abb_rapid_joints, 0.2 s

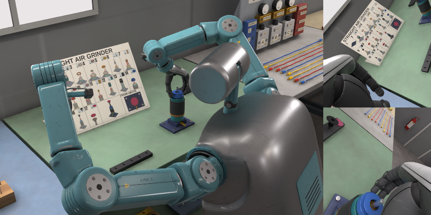R joints 154 26 -127 96 122 -112 169, 500 -253 149, 0 0 -100, -47 -88 0, 44, tips 15 17 124, 24 76 125, 6 75 125. L joints 153 68 -89 94 119 -92 -9, 490 329 292, 0 0 -100, -71 71 0, 3, tips 15 -34 124, 16 -60 126, 6 -44 74. Torso joints 114. Base. Camera -256 964 861, 50 -73 -48, -83 -56 -1
T_ROB_R: MoveAbsJ [154.2,26.4,-127.4,96.3,122.4,-112.2,168.9], vmax, fine, tool0;
T_ROB_R: g_MoveTo 43.6;
T_ROB_R: Set_thumb [14.7,17.2,124.5];
T_ROB_R: Set_index [24.2,76.4,125.3];
T_ROB_R: Set_middle [6.1,75.2,125.3];
T_ROB_L: MoveAbsJ [152.7,68.1,-89.5,94.2,119.1,-92.2,-8.5], vmax, fine, tool0;
T_ROB_L: g_MoveTo 2.9;
T_ROB_L: Set_thumb [15.3,-34.1,124.3];
T_ROB_L: Set_index [16.1,-59.9,125.8];
T_ROB_L: Set_middle [6.4,-44.0,74.2];
Set_torso [114.2];
Set_base [0.0,0.0,0.0];

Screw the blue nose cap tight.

T_ROB_R: MoveAbsJ [156.5,29.7,-124.8,106.1,111.9,-108.7,154.0], vmax, fine, tool0;
T_ROB_R: g_MoveTo 46.7;
T_ROB_R: Set_thumb [14.7,16.2,124.5];
T_ROB_R: Set_index [24.2,79.4,125.3];
T_ROB_R: Set_middle [6.1,78.2,125.3];
T_ROB_L: MoveAbsJ [152.6,68.2,-89.5,94.4,119.0,-92.1,-8.5], vmax, fine, tool0;
T_ROB_L: g_MoveTo 3.2;
T_ROB_L: Set_thumb [15.2,-34.1,124.3];
T_ROB_L: Set_middle [6.0,-44.1,74.4];
Set_torso [115.4];
Set_base [0.0,-0.2,0.0];
